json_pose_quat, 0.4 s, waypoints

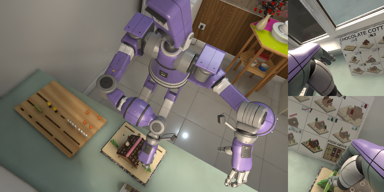R 511 169 122, 2 23 -97, 99 -11 -1, 3, tips 16 34 124, 16 59 125, 6 45 63, -11 43 56. L 463 399 396, 0 0 -100, -86 -50 0, 96, tips 15 12 123, 21 -106 124, 4 -106 125, -13 -107 122. Base. Camera 802 145 1057, -55 -16 -82, -47 87 14
{"right": {"position": [0.511, 0.169, 0.122], "rotation": [0.079, -0.741, -0.662, -0.085], "gripper": 0.003, "thumb": [0.016, 0.034, 0.124], "index": [0.016, 0.059, 0.125], "middle": [0.006, 0.045, 0.063], "ring": [-0.011, 0.043, 0.056]}, "left": {"position": [0.463, 0.399, 0.396], "rotation": [0.001, 0.867, -0.499, 0.002], "gripper": 0.096, "thumb": [0.015, 0.012, 0.123], "index": [0.021, -0.106, 0.124], "middle": [0.004, -0.106, 0.125], "ring": [-0.013, -0.107, 0.122]}, "base": [0.000, 0.000, 0.000]}

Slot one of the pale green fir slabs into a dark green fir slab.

{"right": {"position": [0.511, 0.169, 0.114], "rotation": [0.083, -0.741, -0.662, -0.080], "gripper": 0.000, "thumb": [0.017, 0.046, 0.121], "index": [0.018, 0.048, 0.121], "middle": [0.006, 0.045, 0.062]}}
